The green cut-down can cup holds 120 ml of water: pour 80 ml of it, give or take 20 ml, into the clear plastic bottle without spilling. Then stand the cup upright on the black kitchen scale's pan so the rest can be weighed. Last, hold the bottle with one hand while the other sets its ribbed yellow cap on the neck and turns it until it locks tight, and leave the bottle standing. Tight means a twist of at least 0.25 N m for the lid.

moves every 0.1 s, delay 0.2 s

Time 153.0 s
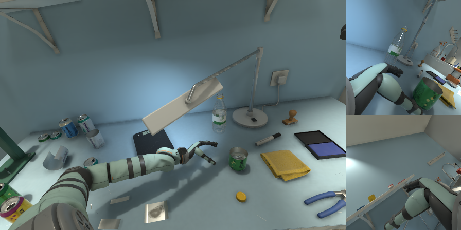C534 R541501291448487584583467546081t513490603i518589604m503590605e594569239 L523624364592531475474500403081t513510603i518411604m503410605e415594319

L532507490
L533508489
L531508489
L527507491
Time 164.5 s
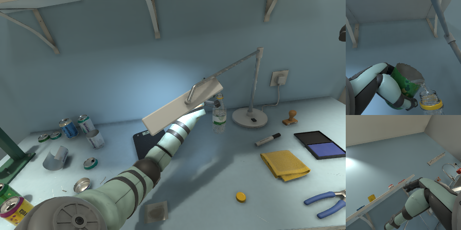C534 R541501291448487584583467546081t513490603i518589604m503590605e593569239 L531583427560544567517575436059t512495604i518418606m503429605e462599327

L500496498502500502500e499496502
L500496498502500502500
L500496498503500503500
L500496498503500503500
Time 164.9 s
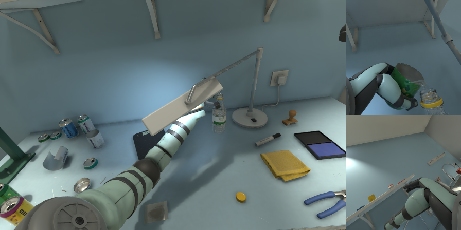C534 R541501291448487584583467546081t513490603i518589604m503590605e593569239 L531582427558544569514578439059t512495604i518418606m503429605e462598328

L500496498502500502500
L500496498502500502500
L500496498503500503500
L500496498503500503500
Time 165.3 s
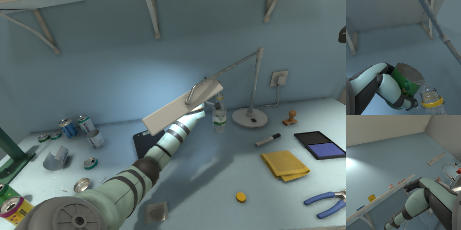C534 R541501291448487584583467546081t513490603i518589604m503590605e594569239 L531582427557543570511580442059t512495604i518418606m503429605e462598328

L500496498503500502500
L500496498503500502500
L500497498502500503500
L500497497502500503500
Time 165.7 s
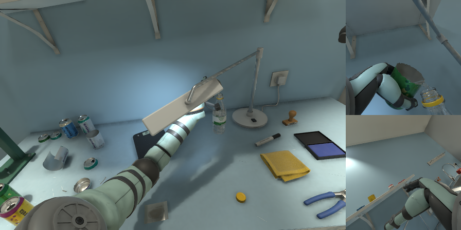C534 R541501291448487584583467546081t513490603i518589604m503590605e594569239 L531581427555542572508583445059t512495604i518418606m503429605e462598328

L500496497503500502500
L500496498503500502500
L500496498503500503500
L500496498502500503500
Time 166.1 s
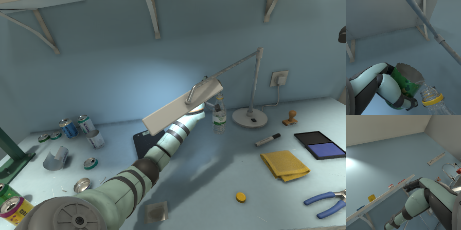C534 R541501291448487584583467546081t513490603i518589604m503590605e594569239 L531581427553542574505585448059t512495604i518418606m503429605e462599328

L500496498502500502500
L500496498503500502500
L500496497503500503500
L500496497503500503500
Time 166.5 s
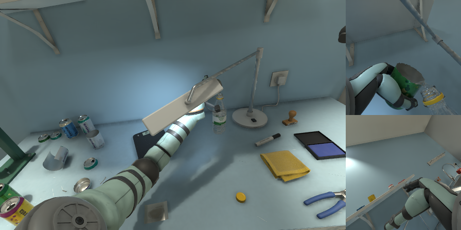C534 R541501291448487584583467546081t513490603i518589604m503590605e594569239 L531580427552541575501587451059t512495604i518418606m503429605e462599328

L500496498503500502500
L500497498502500502500
hold
L500497498500500500500
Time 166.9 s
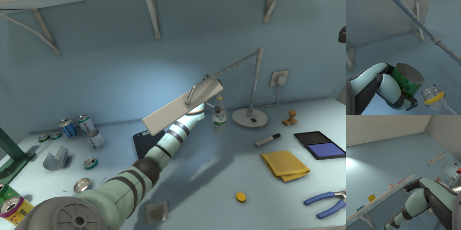C534 R541501291448487584583467546081t513490603i518589604m503590605e594569239 L531580427550540577498589455059t512495604i518418606m503429605e462599328

L499499499496500496500
L498501499492500492500
L498502499490500490500
L499503499489500488500
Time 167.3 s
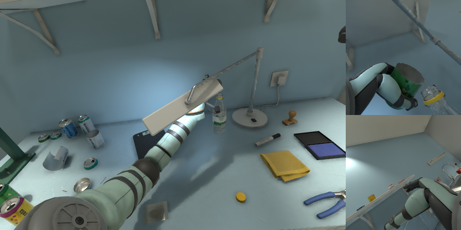C534 R541501291448487584583467546081t513490603i518589604m503590605e594569239 L531580427551541575501587451059t512495604i518418606m503429605e462599328

L499503499488500488500
L499502499489500489500
L499500499493500493500
hold
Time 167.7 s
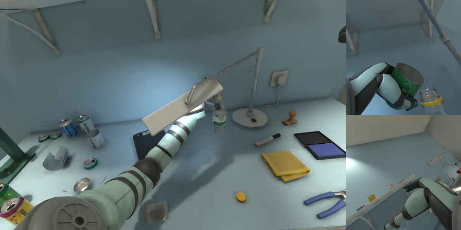C534 R541501291448487584583467546081t513490603i518589604m503590605e594569239 L531583427559544568515577438059t512495604i518418606m503429605e463599327

hold
hold
L499499499498500497500
L497502501495500494500
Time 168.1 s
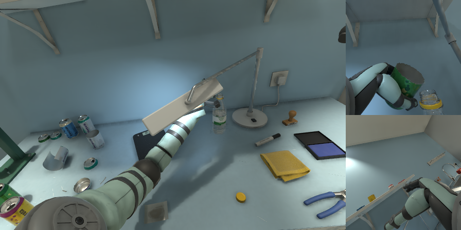C534 R541501291448487584583467546081t513490603i518589604m503590605e594569239 L531583427561544566518573434059t512495604i518418606m503429605e463599327

L489506505493500493500
L480510509493500493500e488497504
L470516509495499495500
L463521507496499496500
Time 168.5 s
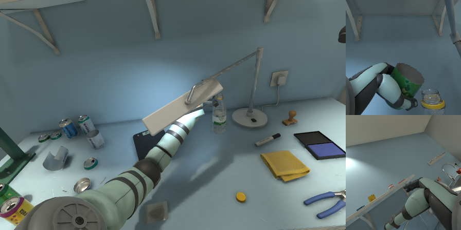C534 R541501291448487584583467546081t513490603i518589604m503590605e594569239 L528586429565544562524566429059t512495604i518418606m503429605e460599328

L460525505496499496500
L459526502496499495500
L459525499496499494500
L459524498495499494500
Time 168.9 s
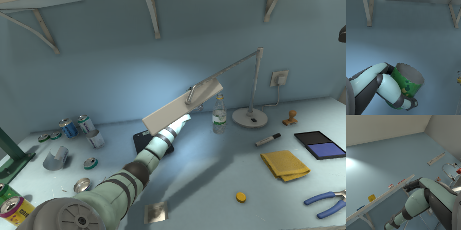C534 R541501291448487584583467546081t513490603i518589604m503590605e594569239 L512596432567543560530559425059t512495604i518418606m503429605e450602325

L458523496494498494500
L457521493494498493500
L456518489493498492500
L456514486492498491500
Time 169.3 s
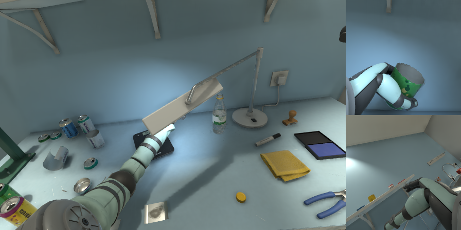C534 R541501291448487584583467546081t513490603i518589604m503590605e594569239 L493608431570541558536550421059t512495604i518418606m503429605e438606320

L456510482491498490500
L457506477490498489500
L461502471490498488500e459496477
L465500467490497488500e461495473
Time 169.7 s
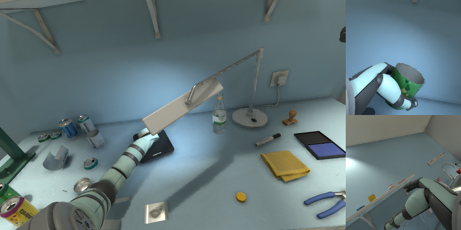C534 R541501291448487584583467546081t513490603i518589604m503590605e594569239 L474614424574538555545533417059t512495604i518418606m503429605e421606312

L471502463490497488500e466498470
L476505461490498489500e472500467
L482510465492499491500
L488515471495499493500
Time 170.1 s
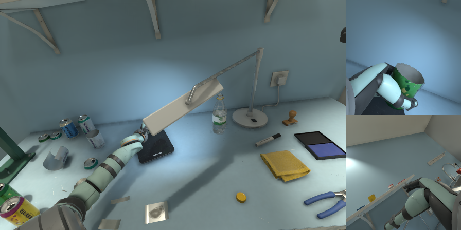C534 R541501291448487584583467546081t513490603i518589604m503590605e594569239 L460616409578532553553511416059t512495604i518418606m503429605e405605298

L493518480497499496500
L497517488498500498500
L499512494
L500507497
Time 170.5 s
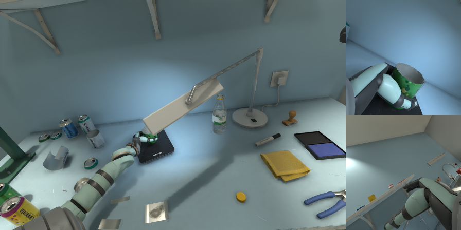C534 R541501291448487584583467546081t513490603i518589604m503590605e594569239 L456623399580529552554500416059t512495604i518418606m503429605e404608289

L500502499
L500500499500500500500
hold
hold
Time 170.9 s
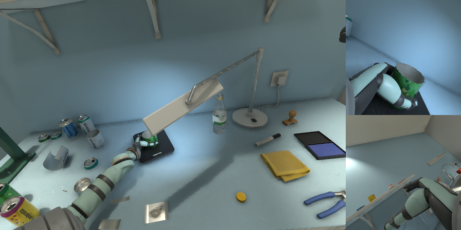C534 R541501291448487584583467546081t513490603i518589604m503590605e594569239 L455626398581529551554499416059t513495604i518418606m503429605e404609288

hold
hold
L500499499
hold
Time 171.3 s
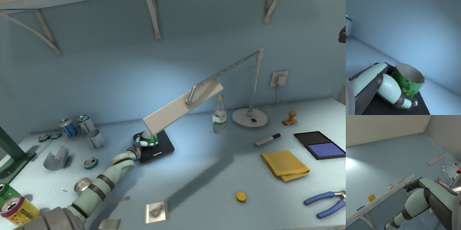C534 R541501291448487584583467546081t513490603i518589604m503590605e594569239 L455626398581529551554499416059t513495604i518418606m503429605e404609289

hold
hold
hold
hold
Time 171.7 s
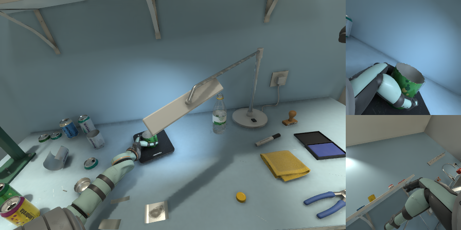C534 R541501291448487584583467546081t513490603i518589604m503590605e594569239 L455626398581529551554499416059t513495604i518418606m503429605e404609288

hold
Lt499490500
hold
hold
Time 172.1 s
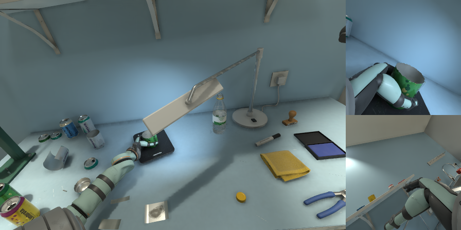C534 R541501291448487584583467546081t513490603i518589604m503590605e594569239 L455626398581529551554499416059t513495604i518418606m503429605e404609288

hold
hold
hold
hold
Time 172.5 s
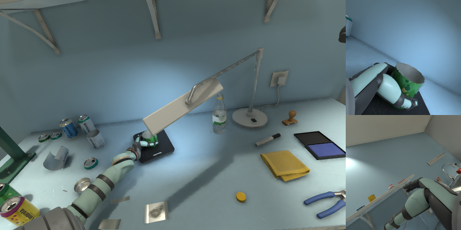C534 R541501291448487584583467546081t513490603i518589604m503590605e594569239 L455626398581529551554499416059t513495604i518418606m503429605e404609288

hold
hold
hold
hold
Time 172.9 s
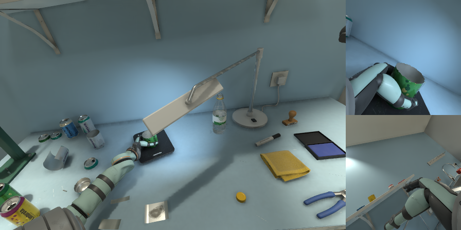C534 R541501291448487584583467546081t513490603i518589604m503590605e594569239 L455626398581529551554499416059t513495604i518418606m503429605e404609288

hold
hold
hold
hold
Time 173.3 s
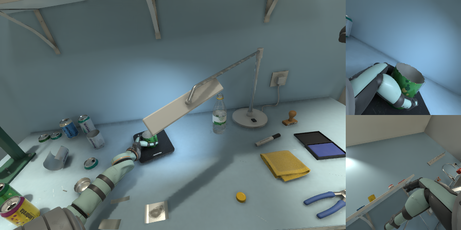C534 R541501291448487584583467546081t513490603i518589604m503590605e594569239 L455626398581529551554499416059t513495604i518418606m503429605e404609288

Lt498490500
hold
hold
hold
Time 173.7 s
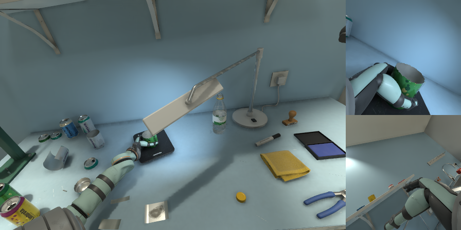C534 R541501291448487584583467546081t513490603i518589604m503590605e594569239 L455626398581529551554499416059t512495604i518418606m503429605e404609288

hold
hold
hold
hold
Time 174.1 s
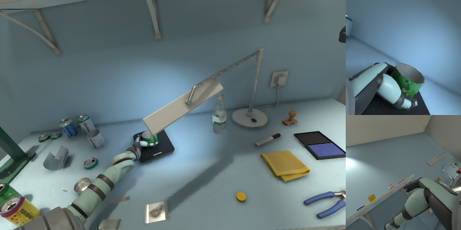C534 R541501291448487584583467546081t513490603i518589604m503590605e594569239 L455626398581529551554499416059t512495604i518418606m503429605e404609289

hold
hold
hold
hold
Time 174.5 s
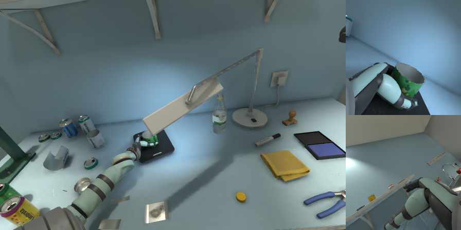C534 R541501291448487584583467546081t513490603i518589604m503590605e594569239 L455626398581529551554499416059t512495604i518418606m503429605e404609289

hold
hold
hold
hold
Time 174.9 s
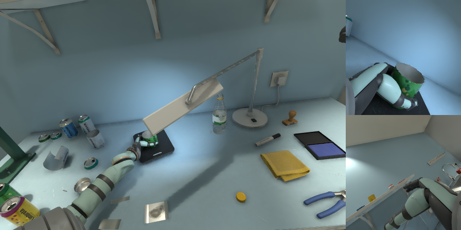C534 R541501291448487584583467546081t513490603i518589604m503590605e594569239 L455626398581529551554499416059t512495604i518418606m503429605e404609289

hold
hold
hold
hold
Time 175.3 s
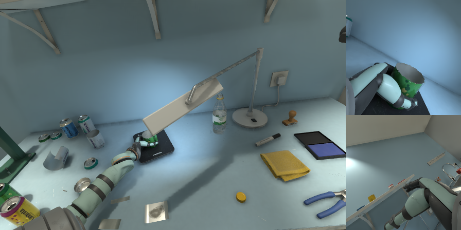C534 R541501291448487584583467546081t513490603i518589604m503590605e594569239 L455626398581529551554499416059t512495604i518418606m503429605e404609289

hold
hold
hold
hold
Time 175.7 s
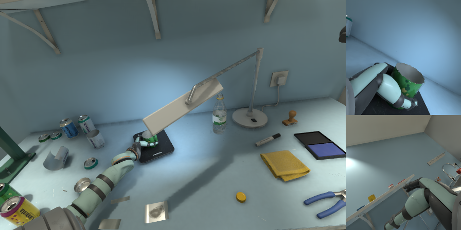C534 R541501291448487584583467546081t513490603i518589604m503590605e594569239 L455626398581529551554499416059t512495604i518418606m503429605e404609289

hold
hold
hold
hold
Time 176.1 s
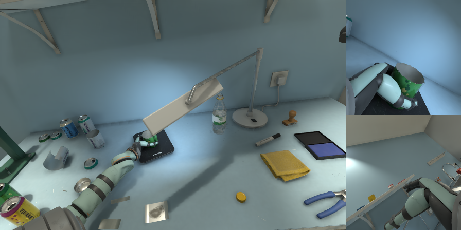C534 R541501291448487584583467546081t513490603i518589604m503590605e594569239 L455626398581529551554499416059t512495604i518418606m503429605e404609289

R500506501499499497500t500503501i500497501m500497500e499510498 Lt499493500i500502500
R500514503497497494500t500509501i500491501m500491500e498518495 Lt500498500i500501500m500501500
R500523506494495491500t500512501i500489501m500488500 Lt500501500i500499500m500499500
R499529508493494488500t500512500i500488500m500488500 Lt500501500i500498500m500498500
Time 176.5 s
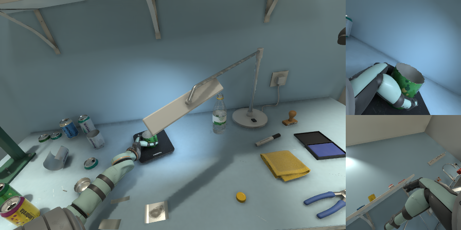C534 R541504292447490584581465547081t513491604i518587605m503588605e594573238 L455626398581529551554499416060t512496604i518418606m503429605e404609289

R499532509492494487500t500506500i500497500m500497500 L500499499t500501500m500497500
R499532509492494487500t500508500i500495500m500497500 Lt499501500m500497500
R499532509492494487500t500503500i500499500m500498500 Lt500508501i500499500m500492500
R499532509492493487500t500502500i500497500m500495500e513500478 L499498499t500513499i500497499m500484500
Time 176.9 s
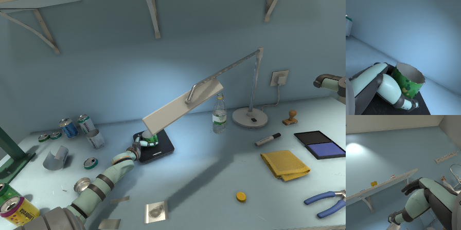C534 R540517296440509579570457558060t513504605i518576606m503577605e599578229 L455626398581529551554499416064t513498604i518416606m503427605e404609288

R500532509492493487500t500507500i500497500m500498500e513497479 L496496497i499496499
R499532509492494487500t501518498i500489499m500495499e510496484 L492494493t501506498i499496499
R499532509492494487500t500501500i500500499m500499500 L484492488
R498532509492494487500t500493500i500502500m500499500 L476488484t500501500
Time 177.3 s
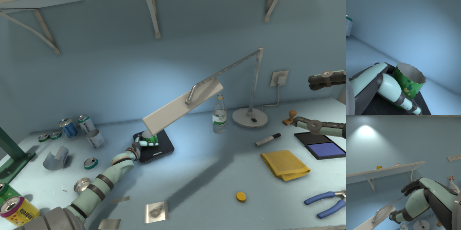C534 R540533300436530571554452569049t513511605i518571606m503573605e604578221 L454626397581529551554499416081t513510603i518413605m503412606e402608287

R499532509492494487500 L473481482t500499501
R499530509492494487500t500495500 L473475483
R499524507493495490500 L480477487
R499517505495496493500 L488483491
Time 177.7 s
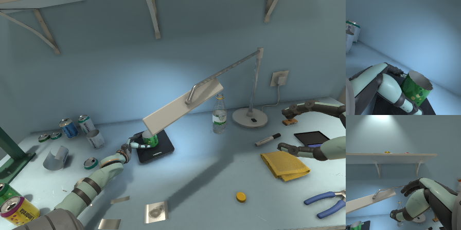C534 R539548305438550561538452579050t513508605i518571605m504571605e607575218 L444620391581529551554499416081t513512603i518412605m503411605e392600280

R500509502497498496500 L494490495
hold
hold
hold
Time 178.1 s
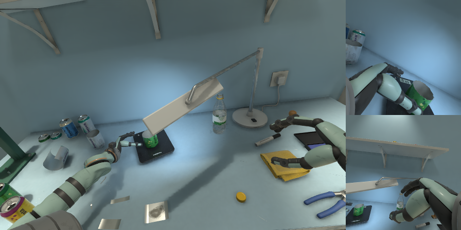C534 R539556307440559554530454583051t513508605i518571605m504571605e607573218 L439615388581529551554499416081t513510603i518412605m503411605e389596278

hold
hold
R500497497
hold
